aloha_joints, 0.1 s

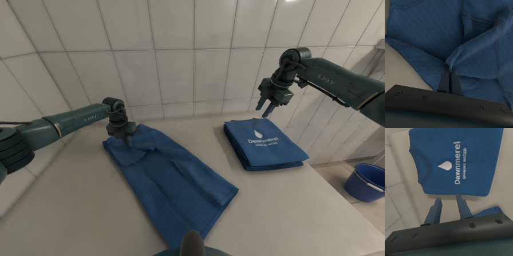R joints 94 40 -80 66 -94 89 98, 618 -287 1024, 24 8 -97, -92 -30 -25, 34. L joints 83 36 -91 57 -94 80 -159, 604 308 851, 4 2 -100, -2 -100 -2, 3. Torso joints 359. Base. Head 0 36. Camera 117 0 1302, 81 0 -59, 0 -100 0
[1.445, 0.624, -1.597, 0.994, -1.636, 1.400, -2.781, 0.03, 1.648, 0.703, -1.388, 1.160, -1.645, 1.558, 1.706, 0.31, 0.359, 0.000, 0.000, 0.000, 0.001, 0.629]

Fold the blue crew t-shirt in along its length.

[1.445, 0.624, -1.596, 0.994, -1.636, 1.400, -2.781, 0.33, 1.648, 0.703, -1.388, 1.160, -1.645, 1.558, 1.706, 0.31, 0.359, 0.000, 0.000, -0.001, 0.003, 0.629]
